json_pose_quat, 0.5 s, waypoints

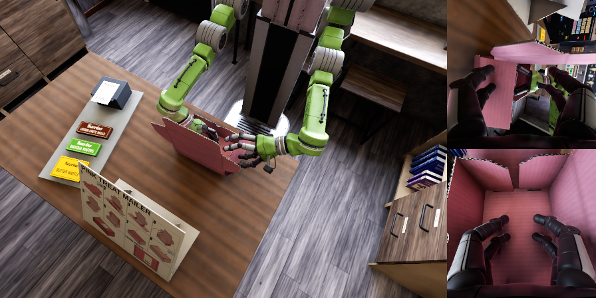R 539 -39 29, 1 64 -76, 100 -1 0, 39, tips 18 -28 147, 18 28 146, -18 27 146, -18 -29 146. L 572 75 164, 33 -80 -50, 9 -50 86, 90, tips 18 53 147, 18 -53 147, -18 -56 147, -18 54 147. Base. Camera 912 187 880, -42 -19 -89, -47 88 3
{"right": {"position": [0.539, -0.039, 0.029], "rotation": [0.240, -0.668, -0.660, -0.245], "gripper": 0.039, "thumb": [0.018, -0.028, 0.147], "index": [0.018, 0.028, 0.146], "middle": [-0.018, 0.027, 0.146], "ring": [-0.018, -0.029, 0.146]}, "left": {"position": [0.572, 0.075, 0.164], "rotation": [0.486, 0.856, 0.125, 0.125], "gripper": 0.090, "thumb": [0.018, 0.053, 0.147], "index": [0.018, -0.053, 0.147], "middle": [-0.018, -0.056, 0.147], "ring": [-0.018, 0.054, 0.147]}, "base": [0.000, 0.000, 0.000]}

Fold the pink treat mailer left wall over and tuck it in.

{"right": {"position": [0.538, -0.039, 0.023], "rotation": [0.242, -0.667, -0.662, -0.242], "gripper": 0.041, "thumb": [0.018, -0.029, 0.147], "index": [0.018, 0.028, 0.147], "middle": [-0.018, 0.030, 0.147], "ring": [-0.018, -0.027, 0.147]}, "left": {"position": [0.567, 0.024, 0.155], "rotation": [0.484, 0.842, 0.117, 0.207], "gripper": 0.080, "thumb": [0.018, 0.048, 0.147], "index": [0.018, -0.047, 0.147], "middle": [-0.018, -0.047, 0.147], "ring": [-0.018, 0.047, 0.147]}}
